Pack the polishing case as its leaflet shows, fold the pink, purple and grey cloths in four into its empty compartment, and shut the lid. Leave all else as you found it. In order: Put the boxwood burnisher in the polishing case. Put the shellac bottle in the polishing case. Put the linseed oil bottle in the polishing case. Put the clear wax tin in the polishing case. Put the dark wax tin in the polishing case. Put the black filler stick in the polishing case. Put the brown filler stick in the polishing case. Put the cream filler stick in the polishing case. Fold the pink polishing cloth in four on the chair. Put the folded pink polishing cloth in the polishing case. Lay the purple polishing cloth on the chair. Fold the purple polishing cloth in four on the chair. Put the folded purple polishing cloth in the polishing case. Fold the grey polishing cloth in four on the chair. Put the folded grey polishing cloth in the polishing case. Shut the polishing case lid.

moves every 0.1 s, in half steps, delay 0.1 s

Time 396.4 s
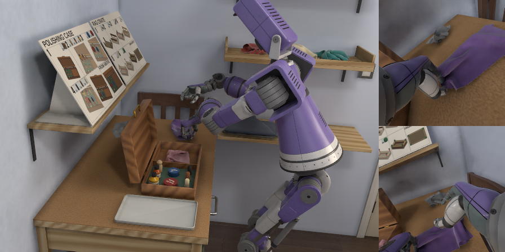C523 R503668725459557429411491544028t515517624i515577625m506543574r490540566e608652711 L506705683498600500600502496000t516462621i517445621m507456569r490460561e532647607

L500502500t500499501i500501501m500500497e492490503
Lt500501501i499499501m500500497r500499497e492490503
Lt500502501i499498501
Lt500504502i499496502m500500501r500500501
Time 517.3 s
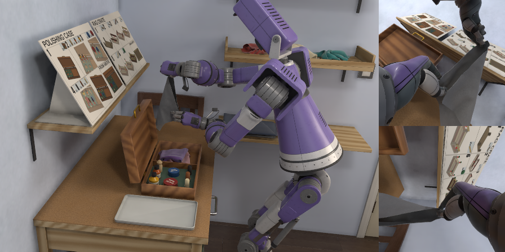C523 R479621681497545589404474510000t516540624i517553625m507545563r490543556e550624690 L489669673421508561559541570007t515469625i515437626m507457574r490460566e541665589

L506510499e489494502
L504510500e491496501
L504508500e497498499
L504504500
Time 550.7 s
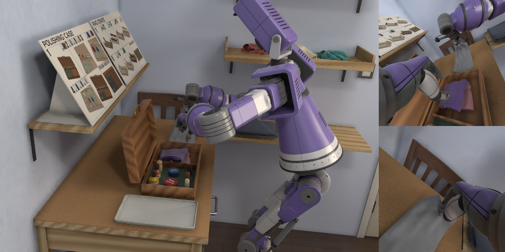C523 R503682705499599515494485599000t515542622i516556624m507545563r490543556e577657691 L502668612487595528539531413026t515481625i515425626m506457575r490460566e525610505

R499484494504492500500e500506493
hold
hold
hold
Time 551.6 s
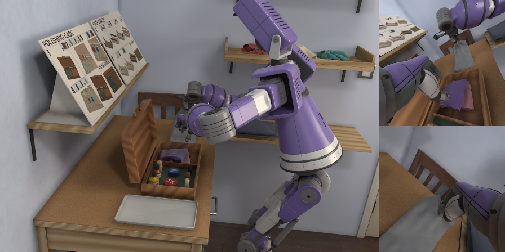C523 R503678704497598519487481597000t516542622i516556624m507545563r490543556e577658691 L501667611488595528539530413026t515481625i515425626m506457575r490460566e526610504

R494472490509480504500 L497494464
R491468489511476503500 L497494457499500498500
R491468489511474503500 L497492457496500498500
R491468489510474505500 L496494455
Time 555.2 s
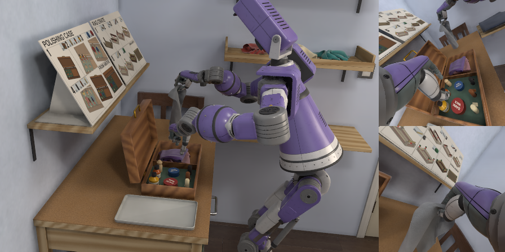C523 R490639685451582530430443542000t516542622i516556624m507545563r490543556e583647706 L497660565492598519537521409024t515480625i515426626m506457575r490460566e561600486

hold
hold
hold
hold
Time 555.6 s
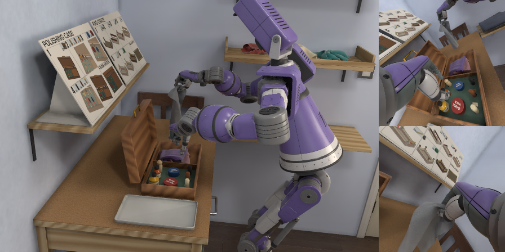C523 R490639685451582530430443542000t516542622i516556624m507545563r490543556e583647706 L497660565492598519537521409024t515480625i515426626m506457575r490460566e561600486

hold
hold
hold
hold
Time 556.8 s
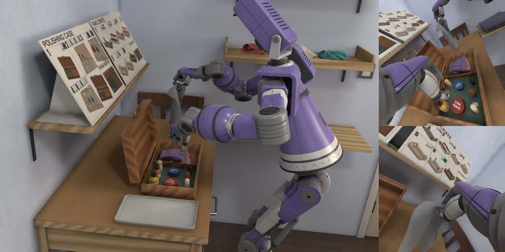C523 R489632672453586520421449533000t516542622i516556624m507545563r490543556e573644703 L497660565492598519537521409024t515480625i515426626m506457575r490460566e561601486

R495486451496486490500
R495490451498486489500e467482481
R493494448499486487500
R494498449499486487500
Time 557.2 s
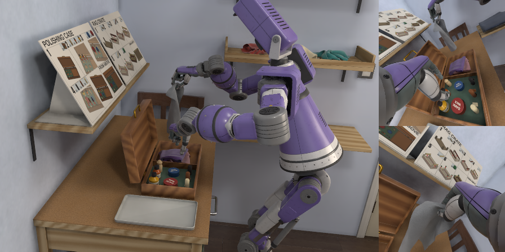C523 R488630661458590514414456525000t516542622i516556624m507545563r490543556e566641699 L497660565492598519537521409024t515480625i515426626m506457575r490460566e561600486

R493500448497484488500
R495498447497484488500
R494498449497486488500
R494498449498486489500
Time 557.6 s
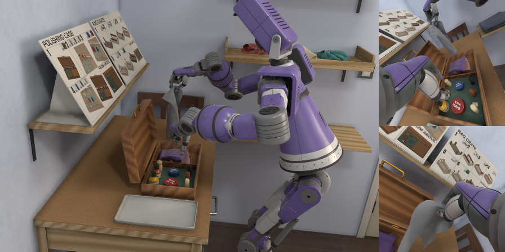C523 R487630649466594508408465516000t516542622i516556624m507545563r490543556e559639692 L497660565492598519537520409024t515480625i515426626m506457575r490460566e561600486

R493498448500486488500e471482473
R493498448499486487500e471472480
R493498448497486488500e473466486
R496498448497486488500e475464490
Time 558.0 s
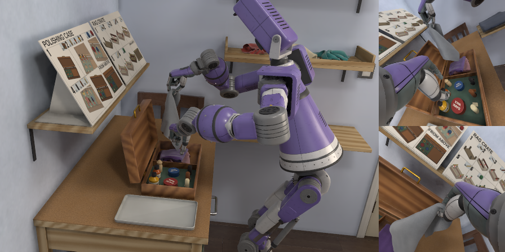C523 R485630637474597504404474506000t516542622i516556624m507545563r490543556e553633688 L497660565492598519537520409024t515480625i515426626m506457575r490460566e561600486

R495498451497486488500e476462492
R495500454498488489500e478464490
R495500465497490492500e484470493
R496498479497494495500e492480498
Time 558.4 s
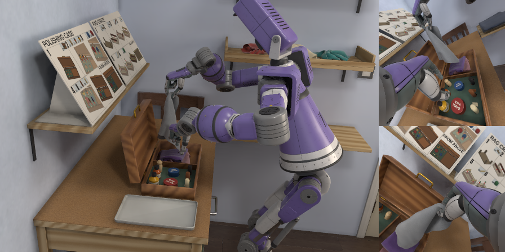C523 R484630627482598500402482498000t516542622i516556624m507545563r490543556e548626686 L497660565492598519537521409024t515480625i515426626m506457575r490460566e561600486

R499498491
hold
hold
hold
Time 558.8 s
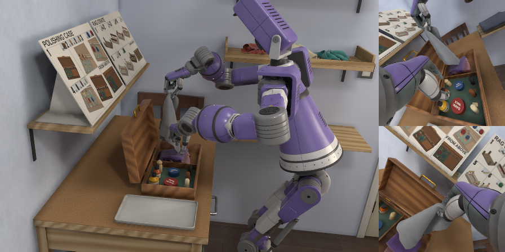C523 R484630626483599499402483497000t516542622i516556624m507545563r490543556e547624686 L497660565492598519537521409024t515480625i515426626m506457575r490460566e561600486

R500500500
hold
hold
hold
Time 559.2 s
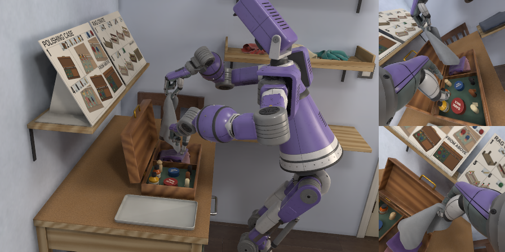C523 R484630626483598499402483497000t516542622i516556624m507545563r490543556e547624686 L497660565492598519537521409024t515480625i515426626m506457575r490460566e561600486

hold
hold
hold
hold
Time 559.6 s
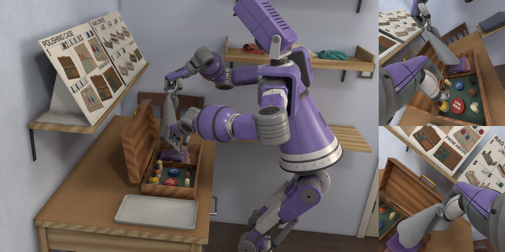C523 R484630626483598499402483497000t516542622i516556624m507545563r490543556e547624686 L497660565492598519537521409024t515480625i515426626m506457575r490460566e561600486

hold
hold
hold
hold
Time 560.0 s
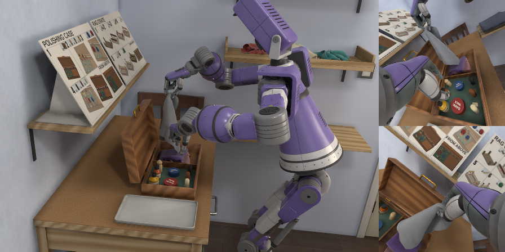C523 R484630626483598499402483497000t516542622i516556624m507545563r490543556e547624686 L497660565492598519537521409024t515480625i515426626m506457575r490460566e561600486

hold
hold
hold
hold
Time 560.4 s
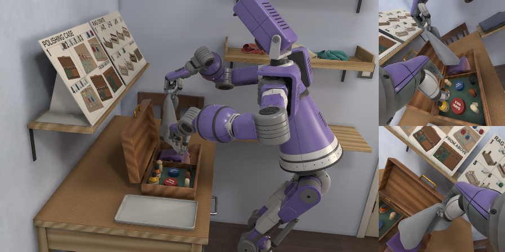C523 R484630626483598499402483497000t516542622i516556624m507545563r490543556e547624686 L497660565492598519537521409024t515480625i515426626m506457575r490460566e561600486

hold
hold
hold
hold
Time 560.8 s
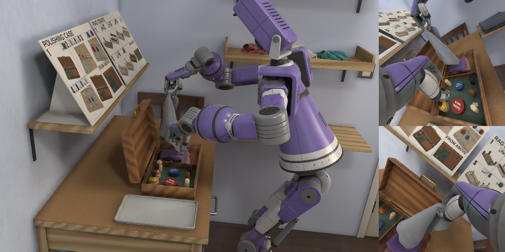C523 R484630626483598499402483497000t516542622i516556624m507545563r490543556e547624686 L497660565492598519537521409024t515480625i515426626m506457575r490460566e561600486

hold
hold
hold
hold
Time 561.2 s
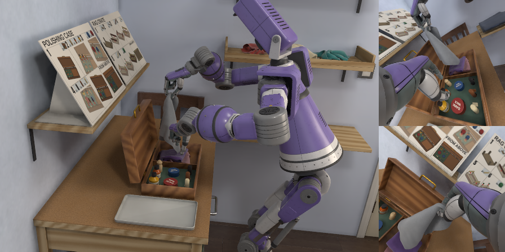C523 R484630626483598499402483497000t516542622i516556624m507545563r490543556e547624686 L497660565492598519537521409024t515480625i515426626m506457575r490460566e561600486

hold
hold
hold
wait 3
R501500506501502502500e504494510
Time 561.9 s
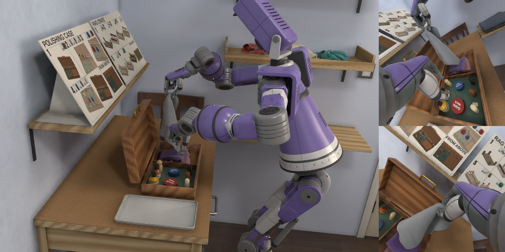C523 R484630626483598499402483497000t516542622i516556624m507545563r490543556e547624686 L497660565492598519537521409024t515480625i515426626m506457575r490460566e561600486

R503500517503506505500e507488519
R506500532503514508500e512486530 L501500502
R507502545502520511500e517494534 L500500504
R507502552504522514500 L500500504
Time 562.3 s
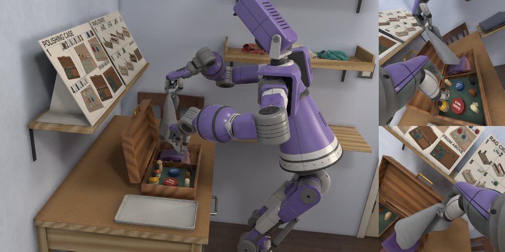C523 R485630631478598502402478504000t516542622i516556624m507545563r490543556e550622691 L497660565492598519537521409024t515480625i515426626m506457575r490460566e561600486

R508502554504524514500 L500500504
R510502553504524514500 L500500504
R510502553504524514500 L500500504
R508502554504524514500 L500500504
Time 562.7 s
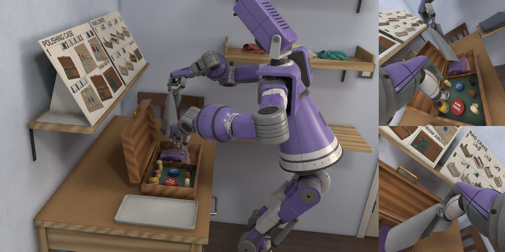C523 R487630643469595510408467520000t516542622i516556624m507545563r490543556e555625697 L497660566492598519537521409024t515480625i515426626m506457575r490460566e560600486

R508500554504524514500 L500500504
R508502554504526514500e519502523 L500500504
R507504552504524514500
R508506551504524514500 L499500503
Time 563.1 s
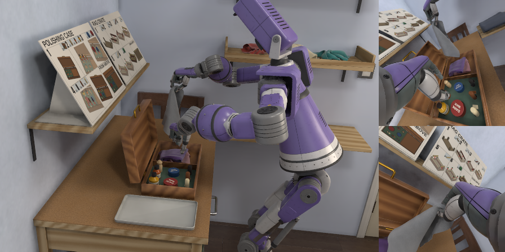C523 R488630655461590519417457535000t516542622i516556624m507545563r490543556e559626702 L497660567492598519537521409024t515480625i515426626m506457575r490460566e559600487

R507510550504524514500 L500500504
R506512543505526511500 L501500506
R505518539504528507500 L501500506
R505522539505528504500 L500500504
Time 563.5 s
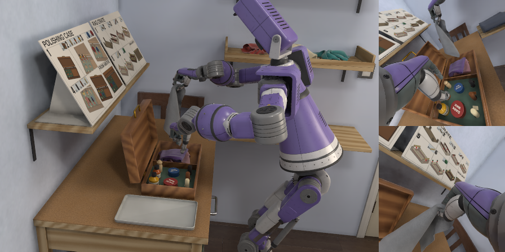C523 R490632666458586529429449548000t516542622i516556624m507545563r490543556e562629703 L497660568492598519537520409024t515480625i515426626m506457575r490460566e559600487

R504524537505526504500 L499502506
R504524533506526506500e508560471 L500502507
R504526533505526504500t501513495e521606442 L503502508
R506534536503528501500e523590450 L503500508
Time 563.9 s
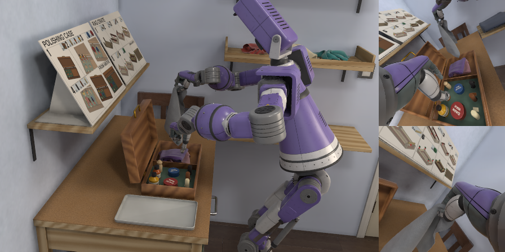C523 R491637674461583540442445560000t516542622i516556624m507545563r490543556e565641697 L497660570492598519537520409024t515480625i515426626m506457575r490460566e558600487

R507534538501526502500e520548471 L501500509
R507540538497522499500e518534484 L501502513
R505540535493518497500e517526489 L504504518
R506542532492518495500i503485494e515522490 L504506526501498502500
